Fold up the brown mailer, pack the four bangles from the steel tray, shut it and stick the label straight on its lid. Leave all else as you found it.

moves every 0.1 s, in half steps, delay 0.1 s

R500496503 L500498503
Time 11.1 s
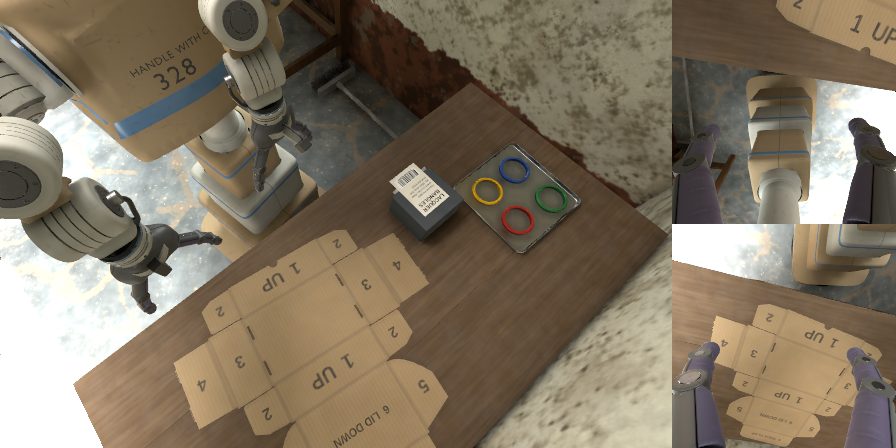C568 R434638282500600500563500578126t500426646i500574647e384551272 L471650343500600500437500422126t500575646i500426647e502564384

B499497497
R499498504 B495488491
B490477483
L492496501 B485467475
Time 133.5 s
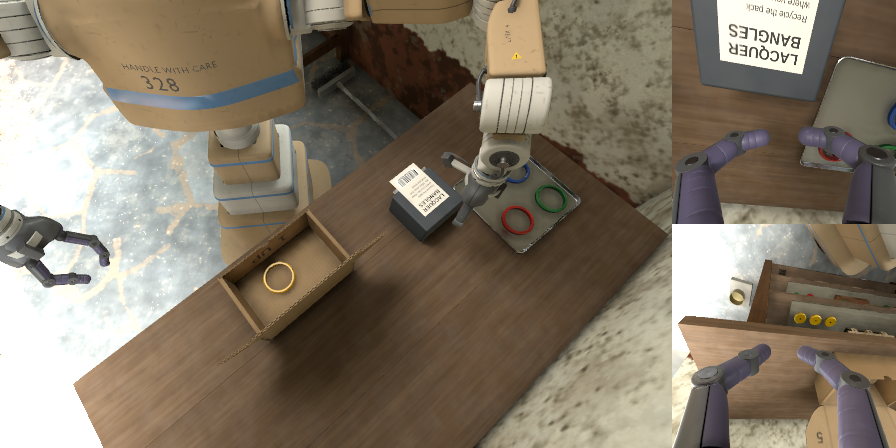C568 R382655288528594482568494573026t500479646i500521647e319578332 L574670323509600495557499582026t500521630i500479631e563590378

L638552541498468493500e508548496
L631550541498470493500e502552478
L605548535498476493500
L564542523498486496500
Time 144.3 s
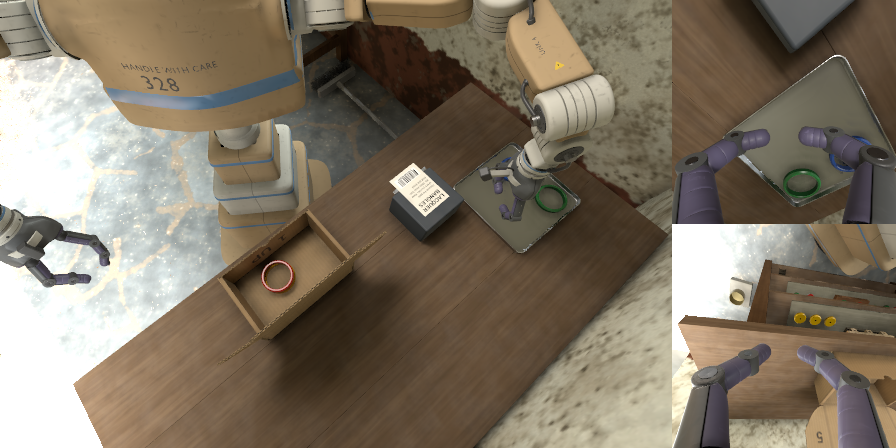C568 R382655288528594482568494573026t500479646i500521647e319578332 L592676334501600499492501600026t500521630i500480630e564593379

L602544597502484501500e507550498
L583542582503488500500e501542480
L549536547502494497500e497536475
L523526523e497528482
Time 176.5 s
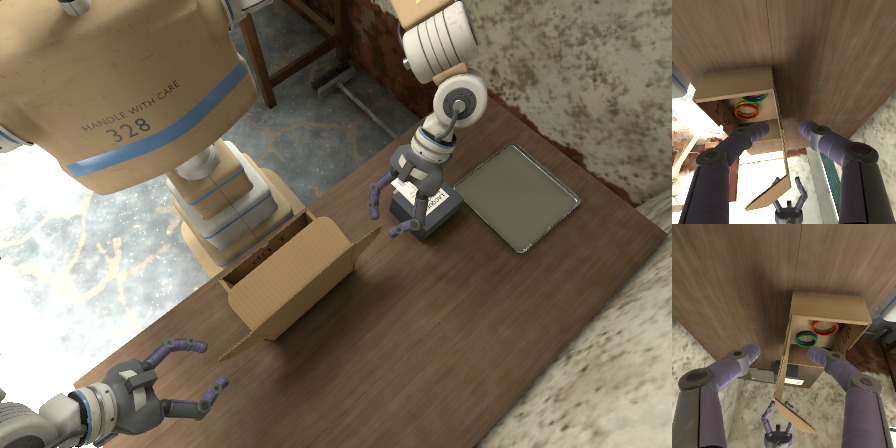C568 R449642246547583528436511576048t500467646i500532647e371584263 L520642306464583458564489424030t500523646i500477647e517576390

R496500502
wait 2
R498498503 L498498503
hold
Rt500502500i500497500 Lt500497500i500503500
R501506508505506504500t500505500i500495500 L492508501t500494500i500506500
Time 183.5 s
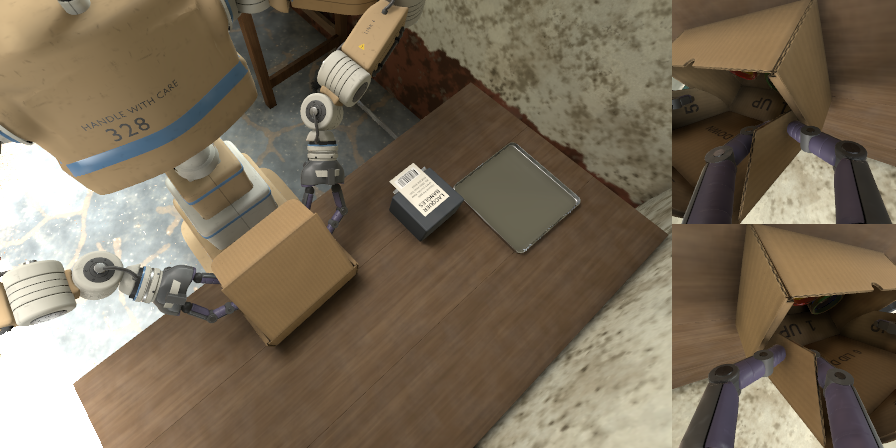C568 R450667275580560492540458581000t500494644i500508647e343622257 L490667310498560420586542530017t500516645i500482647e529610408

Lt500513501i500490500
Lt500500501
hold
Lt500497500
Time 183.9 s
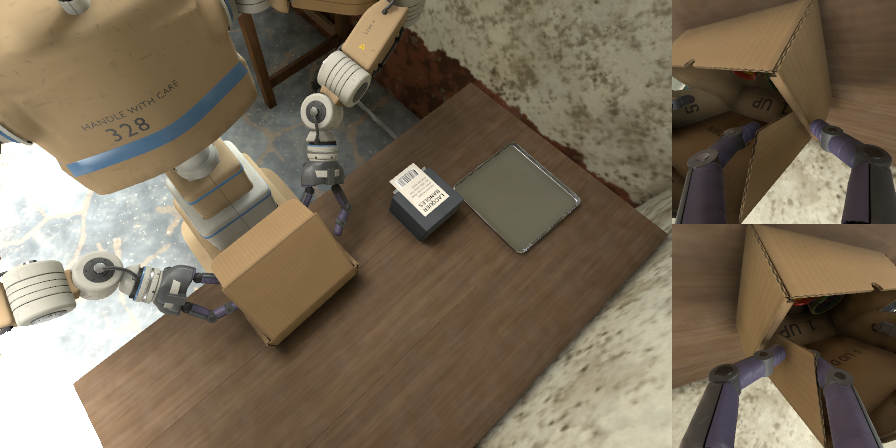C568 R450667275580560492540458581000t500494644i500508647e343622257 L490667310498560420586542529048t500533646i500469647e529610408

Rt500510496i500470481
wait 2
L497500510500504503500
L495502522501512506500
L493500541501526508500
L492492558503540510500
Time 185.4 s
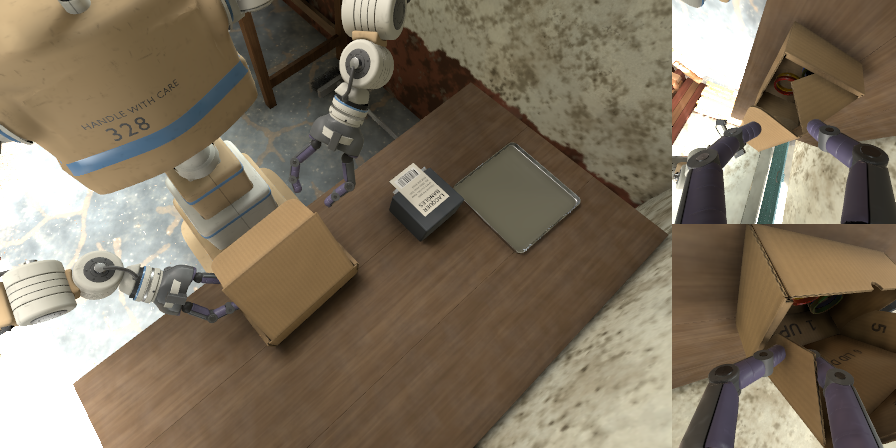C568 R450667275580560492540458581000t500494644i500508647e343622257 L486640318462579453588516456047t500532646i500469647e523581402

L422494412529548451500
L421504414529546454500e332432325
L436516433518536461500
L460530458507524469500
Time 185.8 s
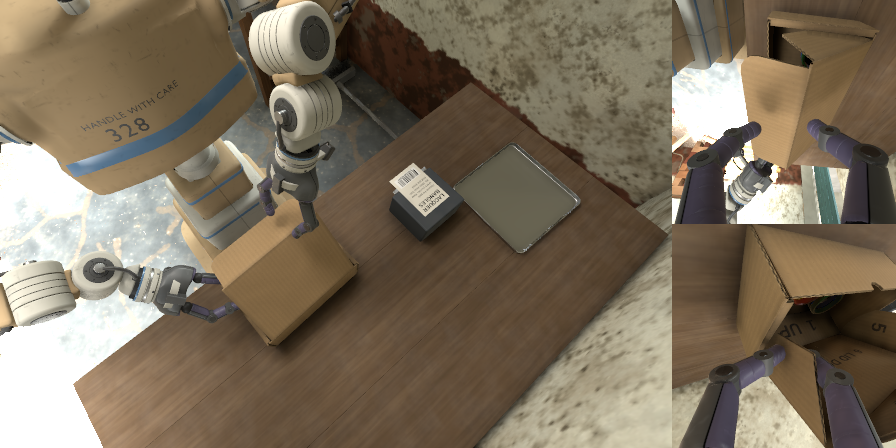C568 R450667275580560492540458581000t500494645i500508647e343622257 L471640302479596481571502430047t500532646i500469647e494567368

L484534485497510482500
L498528499495502491500
L500516503495500496500
hold
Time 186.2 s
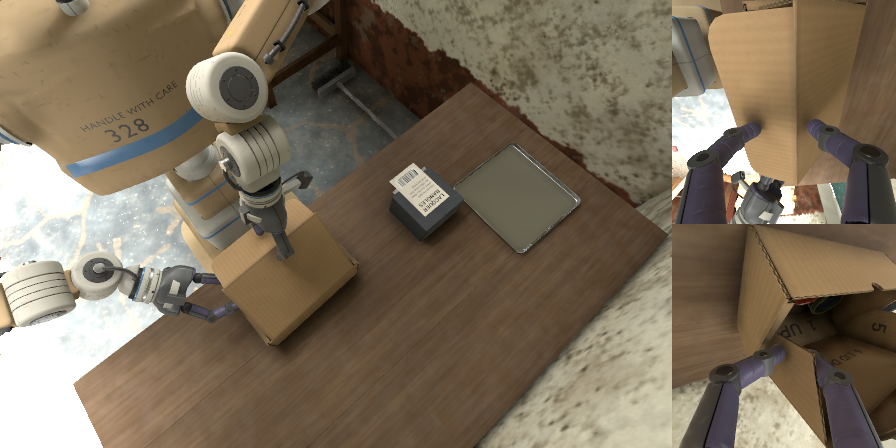C568 R450667275580560492540458581000t500494645i500508647e343622257 L468646298489598482566494425047t500532646i500469647e490569364

hold
hold
L499498504i500501500
hold
Rt500506498i500478488
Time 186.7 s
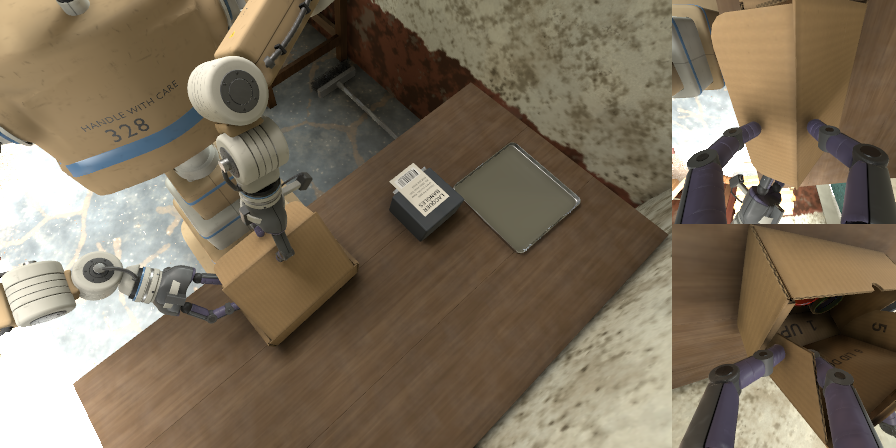C568 R450667275580560492540458581000t500494645i500508647e343622257 L468647298489598481566493425046t500532646i500469647e491569365

Rt500501500i500495498
R500498503t500498500i500501500
Rt500496500i500503500
Rt500493500i500507499 Li500500499
Rt500482501i500516499
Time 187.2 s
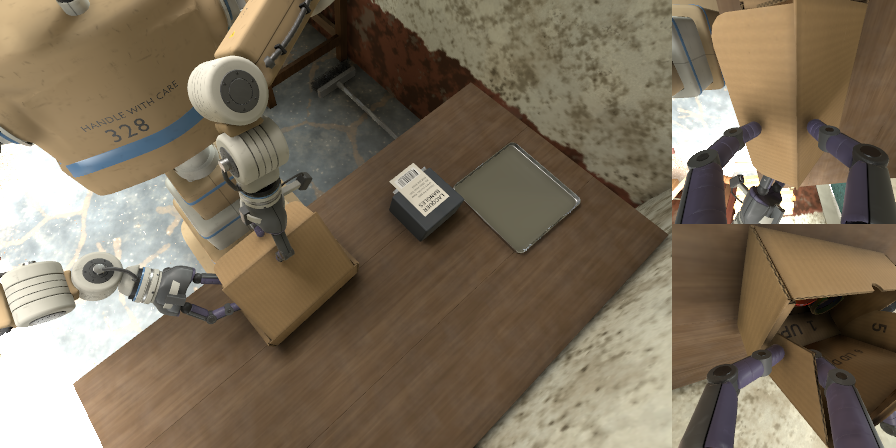C568 R450667275580560492540458581002t500492645i500510648e343622257 L468647298489598481566493425046t500532646i500469647e491569365

Rt500481501i500513499
Rt500488501i500507500
Rt500499500i500503500
Rt500504500 Li500500501
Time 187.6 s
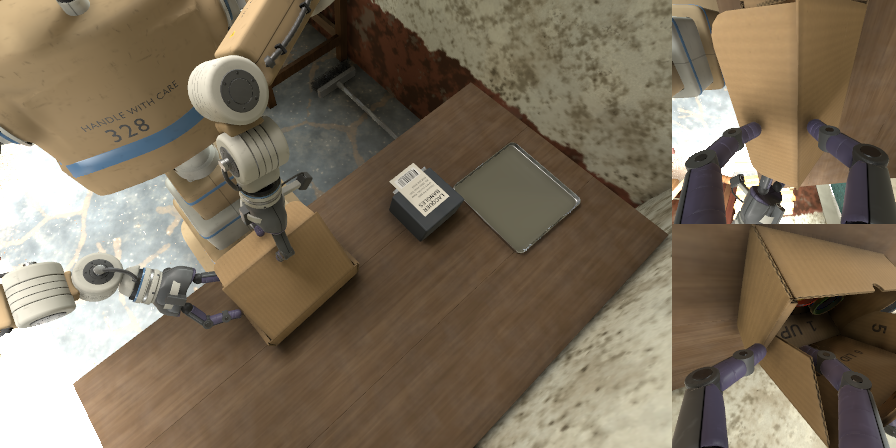C568 R450667275580560493540457581033t500473646i500523647e343622257 L468647298489598481566493425046t500532646i500469646e491569365

hold
hold
hold
Li500500501
R498498503i500500499
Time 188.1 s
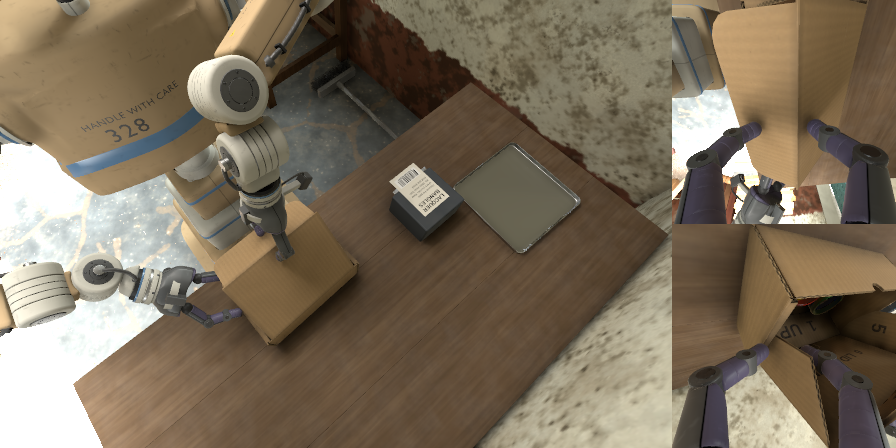C568 R450667275580560493539457581030t500476646i500523647e343622257 L468647298489598481566493425046t500532646i500469646e491569365

R491500505502496501500
R481502508504490501500
R473504509507484501500i500501500
R466506511507480501500
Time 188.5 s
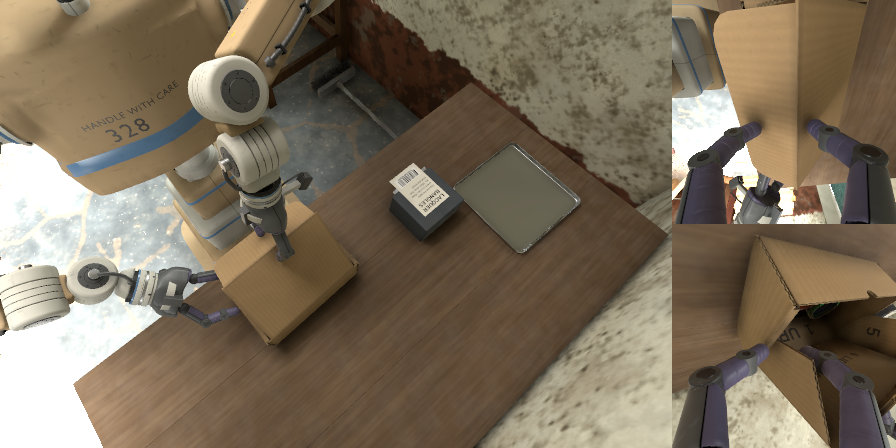C568 R447668276580560498536456582030t500476646i500523646e340622257 L468647298489598481566493425046t500532646i500469647e491569365

R460502509503476500500
R457500506496472499500
R453494501486468499500i500500501
R454490499478466498500
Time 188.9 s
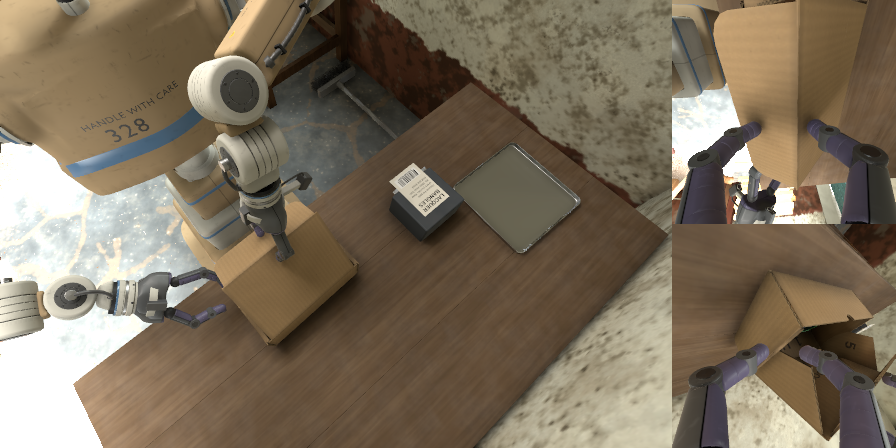C568 R438669277579560513518458589030t500477646i500524646e328621259 L468647298489598481566493425046t500532646i500469647e491569365

R454486497474464497500
R457484496473466496500
R466486498477474497500
R476490501483482499500
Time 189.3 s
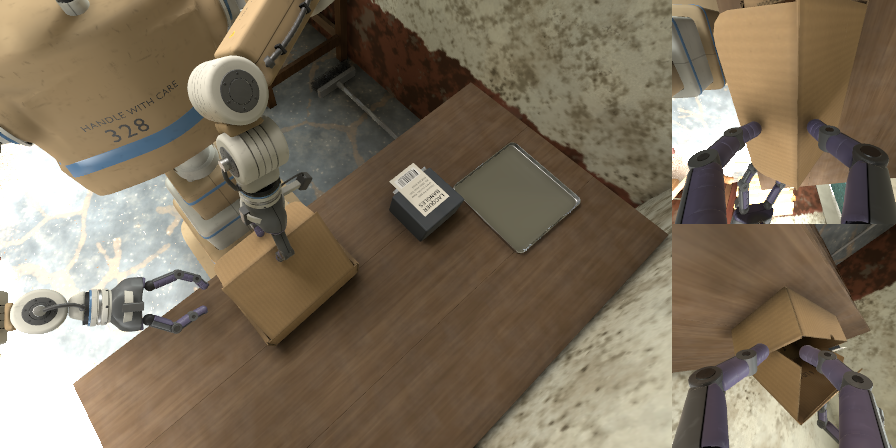C568 R430667276577561519498473596030t500477646i500524647e322618261 L468647298489598481566493425046t500532646i500469647e491569365

Li500500499
hold
R500498503500500500500
hold
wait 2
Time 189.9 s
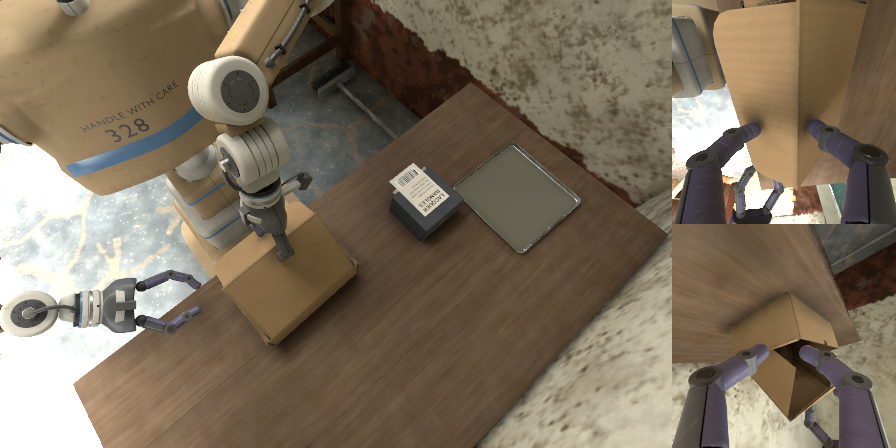C568 R427666276576562520493478597030t500477646i500523647e319616262 L468647298489598481566493425047t500532646i500469646e491569365

hold
R502496501 Li500500501
hold
R503496502 Lt500499500
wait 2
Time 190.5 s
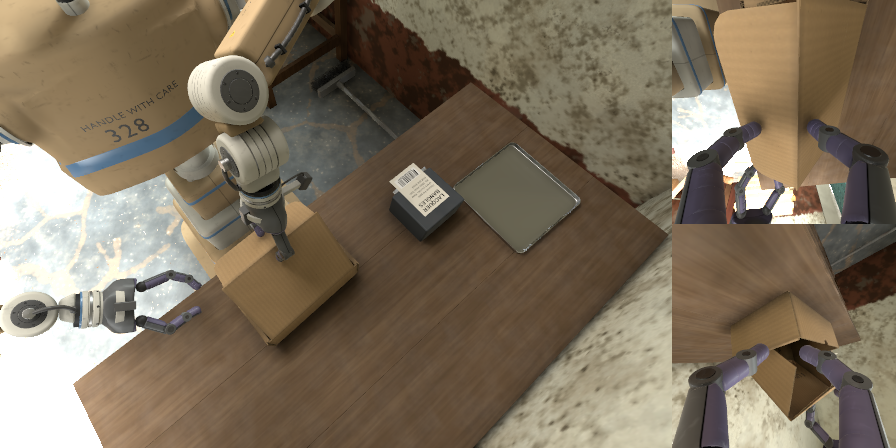C568 R428666276576562520493478597030t500477646i500523647e320616261 L468647298489598481566493425046t500532646i500469647e491569365

R512492489488488498500
R525486472477476497500 L500500503
R543480452464460494500
R553476440454450494500e576476476 L502500504498500499500
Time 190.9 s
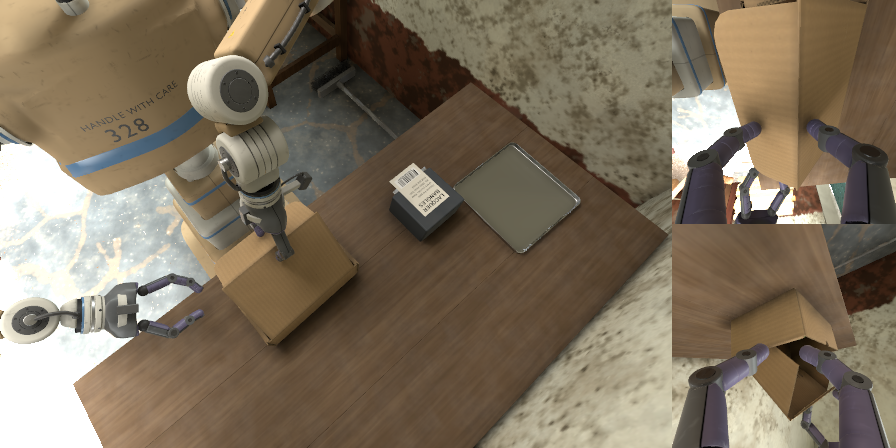C568 R430665273575563521485485598030t500477646i500523647e323616260 L468647298489598481566493425046t500532646i500469647e491569365

R561474433448444492500e591466476
R561474433446444490500
R561474436446444490500
R561474439445444492500 Li500501499
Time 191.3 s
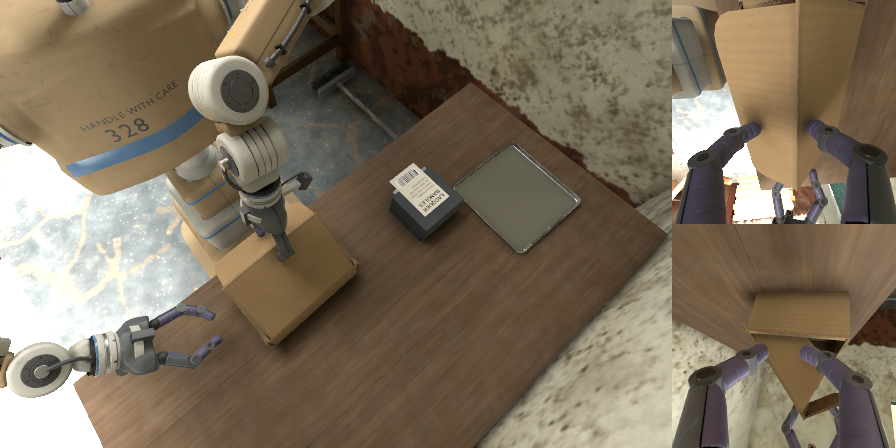C568 R443660258568568527446522581030t500477646i500523647e344608255 L468647298490598481566492425046t500531646i500469647e491569365

R568478457445444492500 L499500504498500499500
R573486482447444493500 Lt500501500
R582492504445444492500
R584496516445446492500
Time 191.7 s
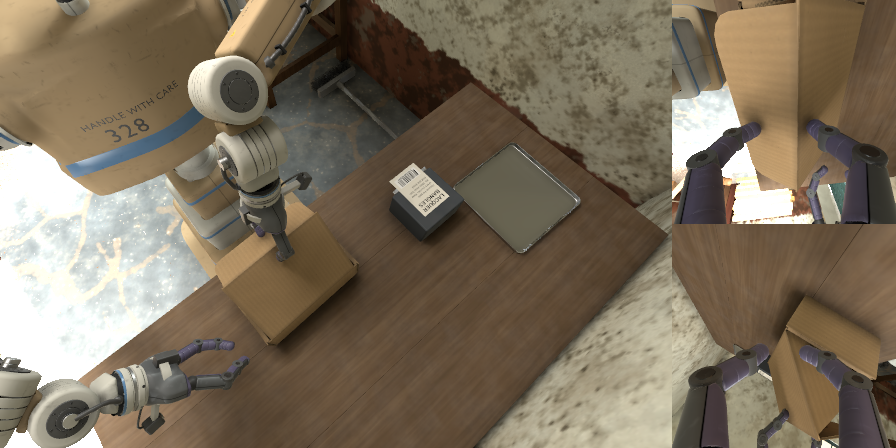C568 R457657250561574527422549539030t500477646i500523647e367599258 L468647298490598480566491425047t500532646i500469646e491569365

R585500525445444492500
R584502529448444492500 L500498503498500499500t500499500
R585508537451448491500
R579514545455454492500
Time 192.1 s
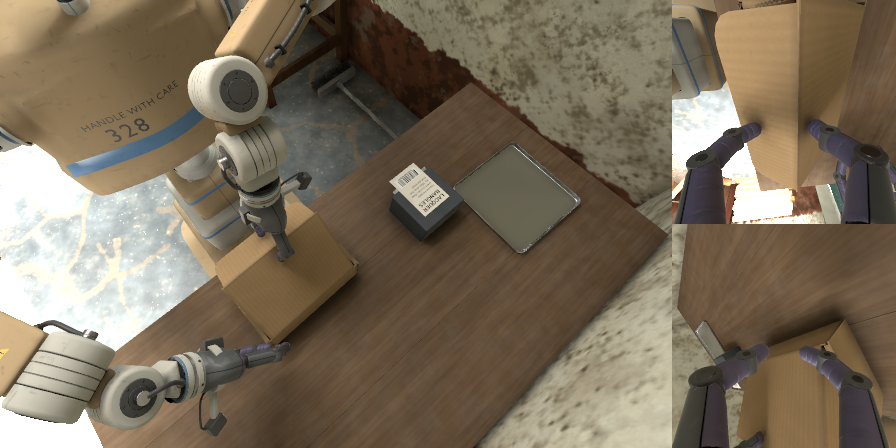C568 R472658254556580523419558493030t500477646i500523647e383594265 L468647298490598480566491425047t500532646i500469646e491569365

R566522552465464493500 L499500504
R550526556474472494500 Li500501501
R542530556481478495500 L499500504498500499500
R537528553483480496500
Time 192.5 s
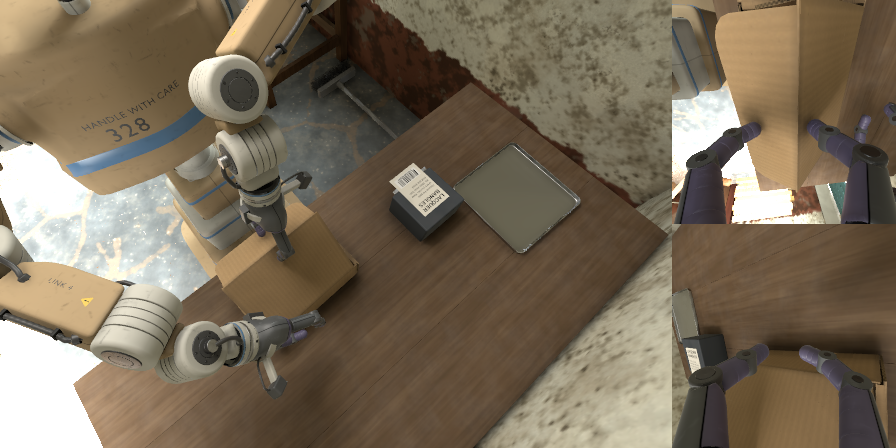C568 R486662263553583517429555457030t500477646i500523647e396595274 L468647298491597480565491425046t500532646i500469646e491569365

R524528547487484497500
R508524542491490498500
R493516531 L499498502498500499500
R488508518498500499500 L499500502497500498500
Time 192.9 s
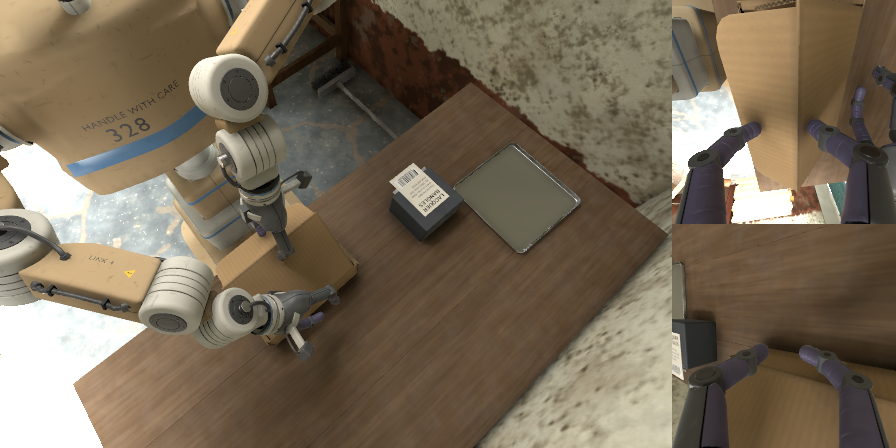C568 R492669273553583516435551443030t500477646i500523647e400597278 L468647298491597479565490425046t500532646i500469647e491569365

R491504508 L499506502489500491500
R495500503 L499514502483500486500
L502520501482500483500i500501499
L504520498486500486500
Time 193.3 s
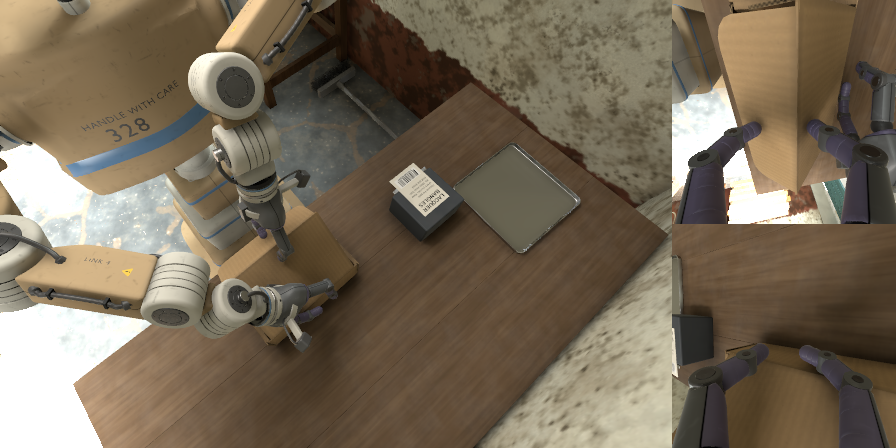C568 R491670274553583515436551443030t500477646i500523647e399598277 L468649298496596473565482426046t500532646i500469647e493569366

L505520494491500493500
L506520492
L509518492502500501500
L510516490503500502500t500499500
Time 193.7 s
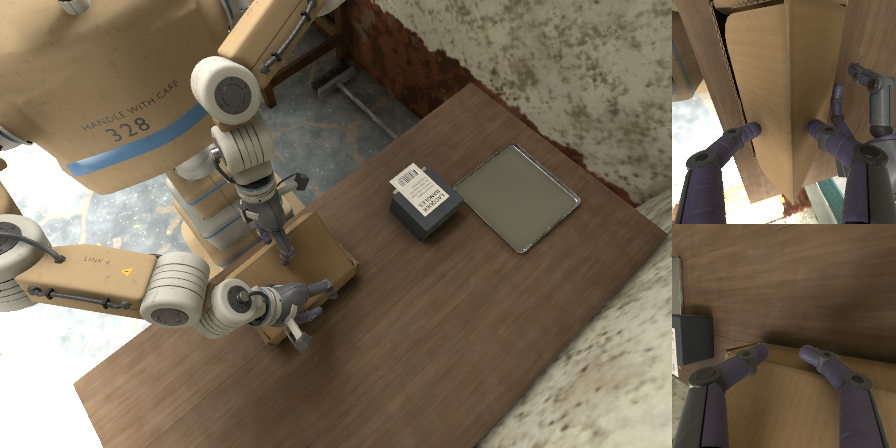C568 R491670274553583515436551443030t500477646i500523647e399598277 L470653296502594466563473428046t500532646i500469646e494571365

L502520497498500499500i500501501
L495524506492500494500
L490526513490500490500
Ri500499499 L490528513487500487500
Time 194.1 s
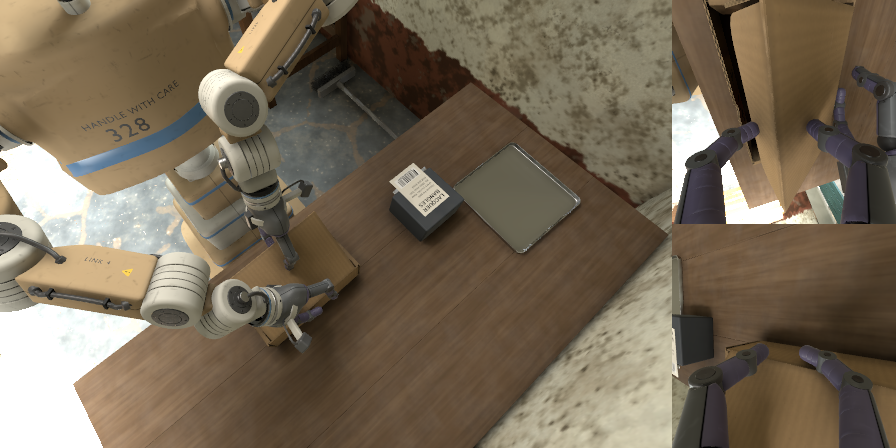C568 R491670274553583515436551443030t500477646i500523647e399598277 L470658296504593464563470428048t500531646i500467647e494573364

L491530511487500487500i500503500
L491528511489500491500i500504500
R498498503 L492518514503500502500
L492510519516500515500i500506499
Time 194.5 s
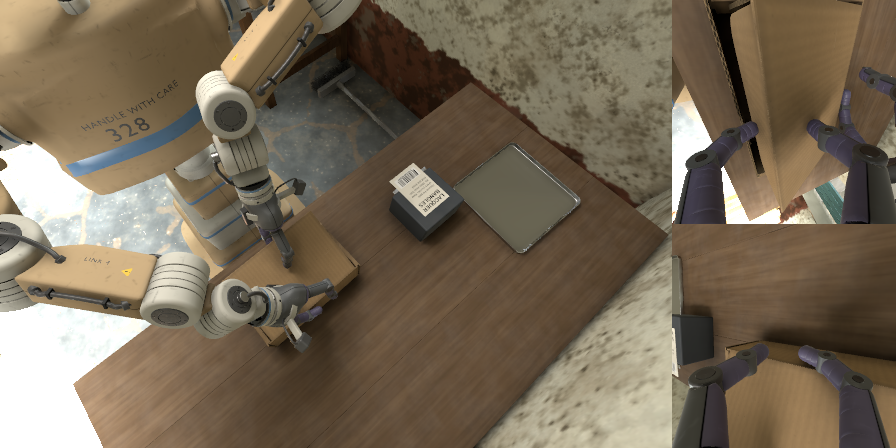C568 R491670274553583515436552443029t500477646i500523646e399598277 L469662298510590457560460431049t500531646i500466647e494574363

L494508521525498523500i500505499
L494508521527500524500t500492498i500510497
L495512516527500524500t500491498i500506498
L493518512525500523500i500507498
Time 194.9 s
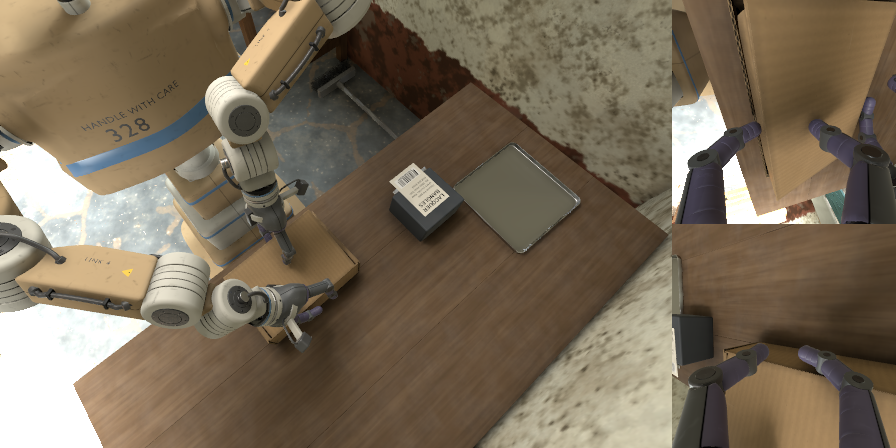C568 R491670274553583515436551443029t500477646i500522646e399598277 L467665301499595470564478427047t500533646i500470646e497577364

L495522509523500519500t500492499i500508499
L495522506516500515500
L496518505510500510500i500503500
L498512503t500506501i500492501
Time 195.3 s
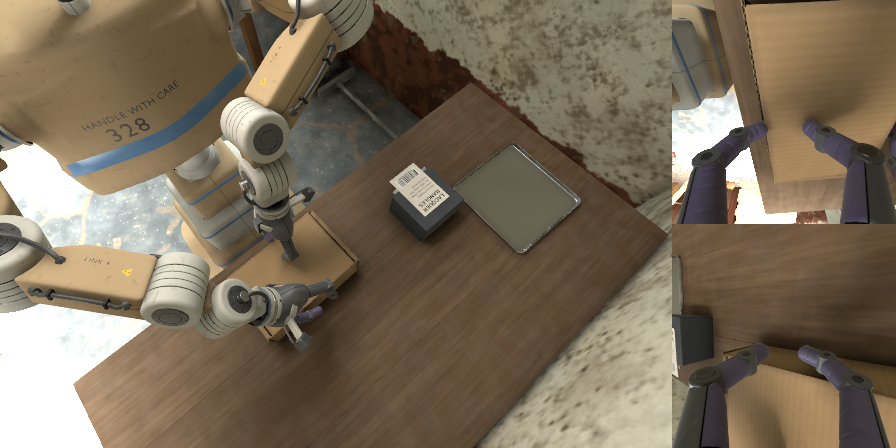C568 R491670274553583515436551444029t500477646i500522646e399597277 L466669303485598485566498425032t500526645i500477645e498582362

Lt500507502i500490502
Lt500509502i500490502
L500490503t500509502i500497501e491492498
L502476501t500509502
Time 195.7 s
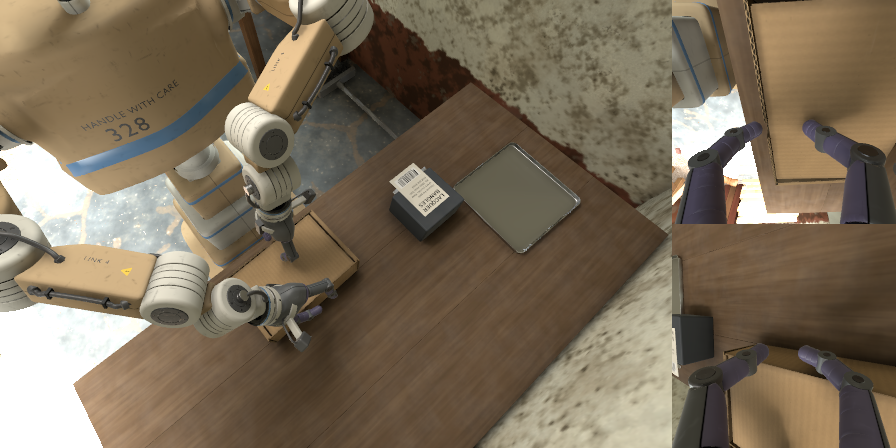C568 R491670274553583515436551443029t500477646i500522646e399598277 L466670303485598485566499425042t500527645i500469647e497583362

L499464502502500501500t500504501
L496460502t500498500
L498474503t500496499
hold
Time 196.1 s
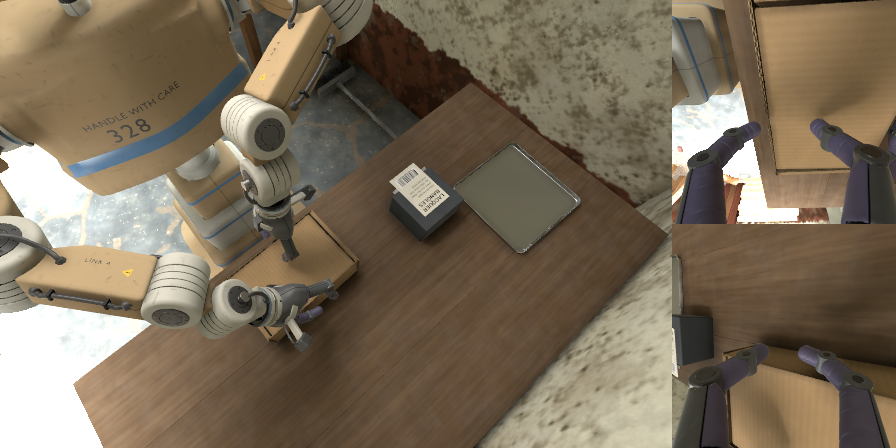C568 R491670274553583515436551444029t500477646i500522646e399598277 L466664303484598486566500425050t500535647i500468647e496578363

L499496502
hold
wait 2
R496498502
R493498502
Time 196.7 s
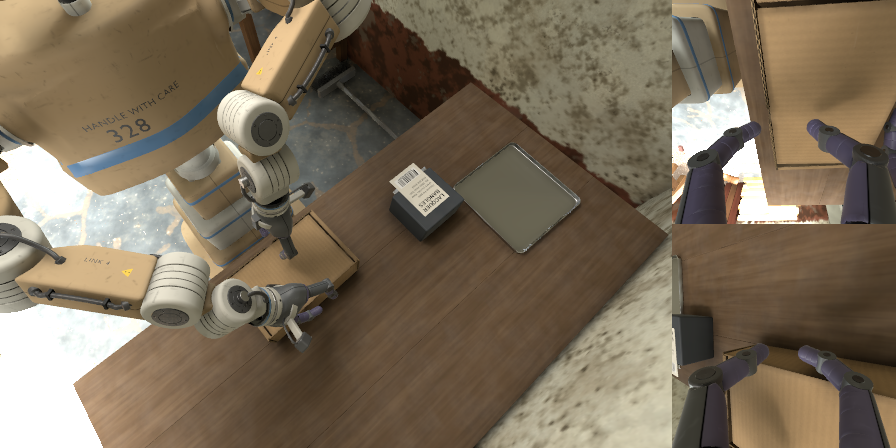C568 R491670274553583515436551443029t500477646i500522646e399598277 L466663303484598486566500425047t500532646i500469647e496578363

hold
hold
hold
R499498502 L500498503
R501498498 L503498500 B498500500
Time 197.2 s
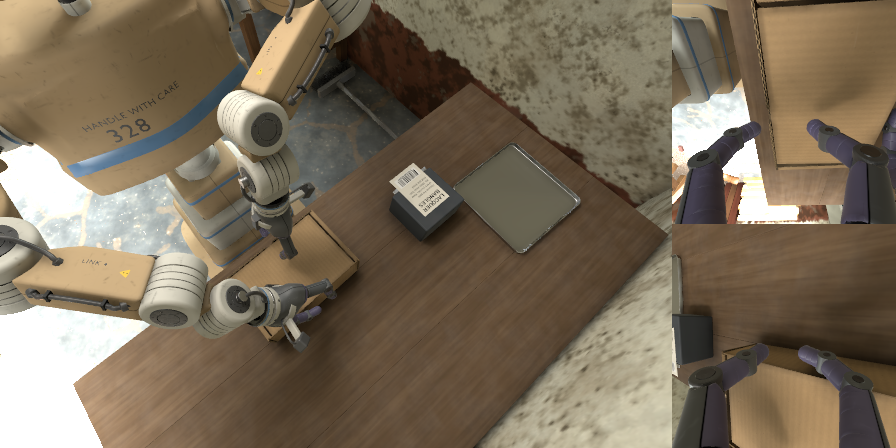C568 R490670274553583515436551444029t500477646i500522646e399598276 L466663303484598486566500425047t500532646i500469647e496578363

R505498494 L505498494 B495500500
R507496491 L509498489 B492500500
R510496487 L510498487 B489500500
R514498483 L515498484 B487500500
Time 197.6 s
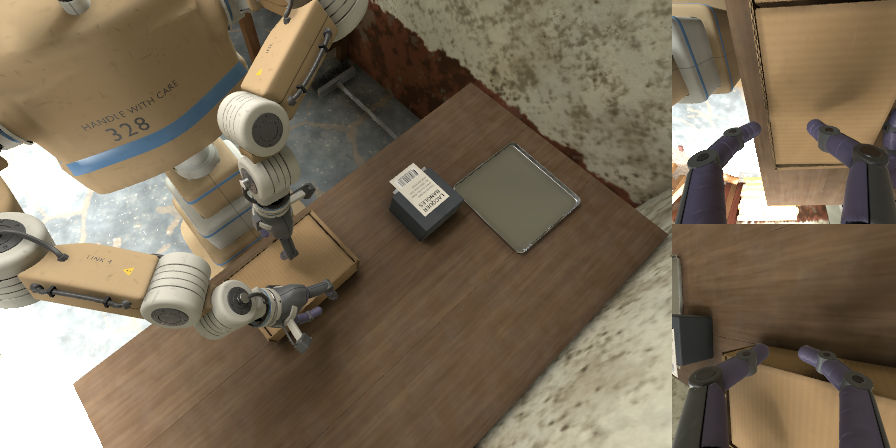C568 R491670274553583515436552444029t500477646i500522646e399598279 L466663303484598486566500425047t500532646i500469647e494578364

R515498481 L517496482 B485500500
R515498481 L518496481 B485500500
R512496484 L515498481 B487500500
R510496487 L512498484 B489500500
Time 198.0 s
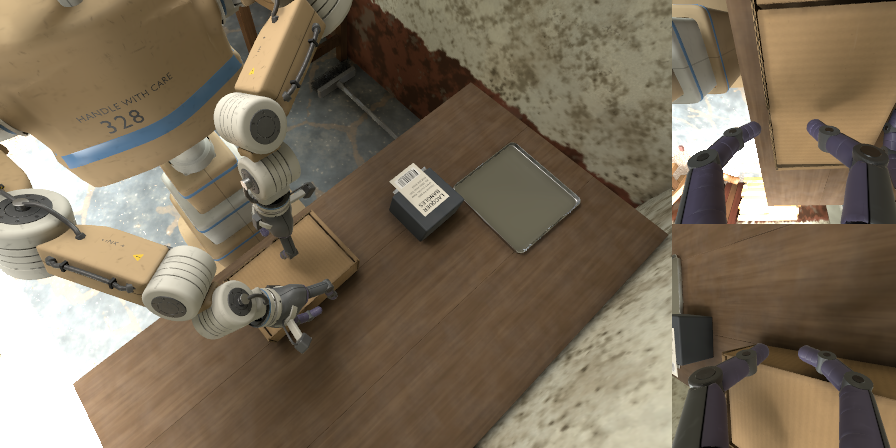C568 R491670274553583515436552443029t500477646i500522646e402603292 L466663303484598486566500425047t500532646i500469647e487579367

R506498489 L510498487 B492500500
R502498494 L505498494 B494500500
hold
hold
